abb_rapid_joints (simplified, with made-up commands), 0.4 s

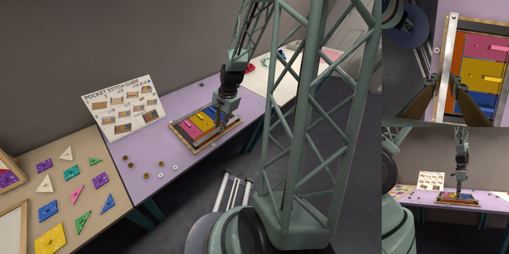R joints 12 30 131 0 19 -127, 579 -112 74, 0 0 -100, 91 42 0, 25. Torso joints 37. Base. Head -13 48. Camera 57 192 705, 66 -15 -74, -23 -97 0
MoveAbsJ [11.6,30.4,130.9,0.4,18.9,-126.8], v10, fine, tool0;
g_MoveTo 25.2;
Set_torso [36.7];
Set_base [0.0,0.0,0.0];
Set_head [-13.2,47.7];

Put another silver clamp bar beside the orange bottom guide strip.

MoveAbsJ [11.7,30.3,131.3,0.5,18.3,-126.9], v10, fine, tool0;
g_MoveTo 0.5;
